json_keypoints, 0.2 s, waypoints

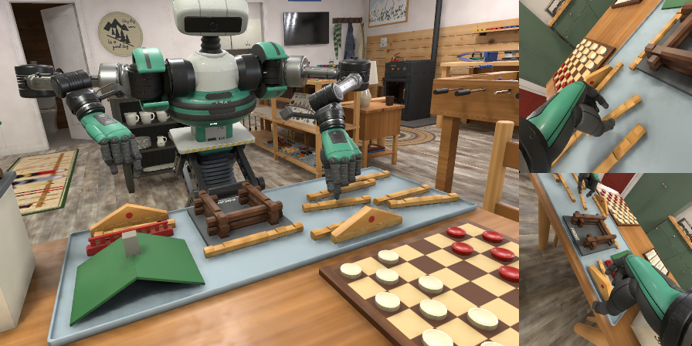R 424 -325 120, 0 0 -100, 82 57 0, 41, tips 15 8 124, 15 85 125, 6 44 74, -10 40 66, -21 39 59. L 623 100 48, 1 -1 -100, -96 28 -1, 13, tips 15 -27 125, 15 -67 126, 6 -43 74, -10 -40 66, -21 -39 59. Base. Camera 1216 -326 340, -88 36 -32, 40 91 -6
{"right": {"points": [424.0, -325.9, 239.9, 398.6, -342.9, 119.9, 449.1, -307.9, 120.0], "thumb": [14.9, 8.0, 124.3], "index": [14.8, 85.0, 125.3], "middle": [6.4, 43.9, 73.8], "ring": [-10.2, 40.0, 65.8], "little": [-21.1, 39.4, 59.2]}, "left": {"points": [622.4, 100.4, 168.4, 607.5, 104.4, 48.2, 639.1, 95.1, 48.5], "thumb": [15.2, -27.2, 124.6], "index": [15.0, -66.8, 126.0], "middle": [6.2, -43.3, 74.3], "ring": [-10.0, -40.2, 66.3], "little": [-21.2, -39.3, 59.4]}, "base": [0.0, 0.0, 0.000]}

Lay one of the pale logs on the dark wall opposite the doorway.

{"right": {"points": [424.2, -325.8, 239.5, 399.3, -343.4, 119.6, 448.6, -308.3, 119.5], "thumb": [14.8, 8.2, 124.3], "index": [14.8, 84.9, 125.3], "middle": [6.4, 43.9, 73.9], "ring": [-10.2, 39.9, 64.9], "little": [-21.5, 39.4, 58.6]}, "left": {"points": [626.5, 106.5, 164.4, 610.8, 110.7, 44.4, 642.3, 103.4, 44.4], "thumb": [15.3, -27.2, 124.6], "index": [14.4, -67.3, 125.9], "middle": [6.1, -43.4, 74.5], "ring": [-10.2, -40.2, 64.4], "little": [-21.8, -39.4, 58.9]}, "base": [-0.1, 0.4, 0.000]}
